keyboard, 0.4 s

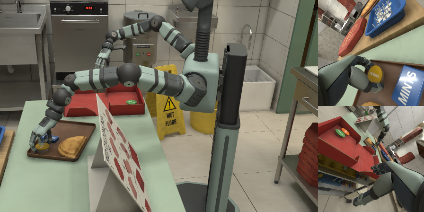R -263 717 1880, -7 98 -19, -28 -21 -94, 81, tips 12 -11 103, 18 89 104, 3 89 105, -11 90 102. L -416 788 1220, 0 100 1, 65 0 76, 52, tips 13 -9 105, 20 -74 105, 5 -73 105, -8 -34 55. Base. Camera 1674, 2 44 90, 100 -5 0

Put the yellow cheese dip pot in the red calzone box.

L> f5 x14 thumb 1 -12 -1 index 0 6 0 middle 0 5 -1 ring 0 0 -3
